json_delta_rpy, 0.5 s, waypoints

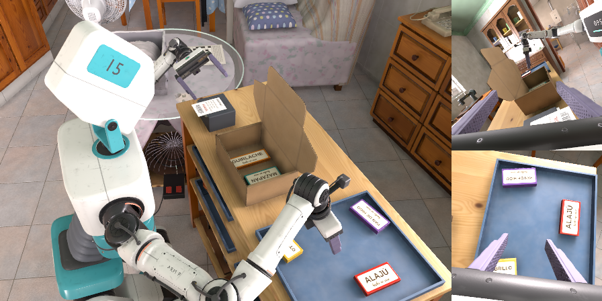R 542 -396 950, 36 1 -93, 1 -100 -1, 81. L 456 267 1028, 14 -99 -7, -91 -10 -40, 128. Base. Camera 66 -832 1856, 27 65 -71, 92 -38 0

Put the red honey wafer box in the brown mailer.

{"right": {"position": {"x": 93.7, "y": -127.6, "z": -32.7}, "rotation": {"roll": -0.3, "pitch": -1.3, "yaw": -0.3}}, "left": {"position": {"x": 0.2, "y": 0.0, "z": -0.1}}, "base": {"forward": -0.1, "left": 0.1, "turn_left": 0.0}}
